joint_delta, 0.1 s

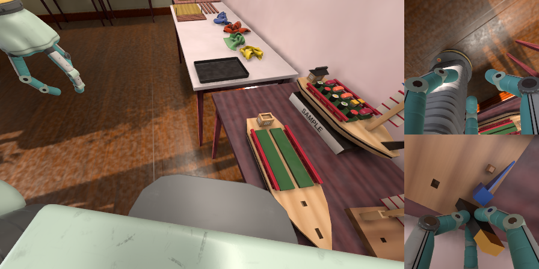R joints 45 87 -59 52 -110 92 107, 290 -764 66, 0 0 -100, 98 17 0, 12, tips 0 -11 145, 13 5 145, -14 7 146. L joints 124 70 -91 109 -130 151 -2, 369 393 359, 0 -1 -100, 96 29 0, 46, tips 0 31 146, 26 -15 147, -27 -15 147. Torso joints 361. Base. Camera 96 9 586, 58 8 -81, 14 -99 0

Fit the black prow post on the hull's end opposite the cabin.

R510509505512488517499488t500514492i479491487m523490486 L500500500500500500500501t500500501i501500500m500500500 B500500500
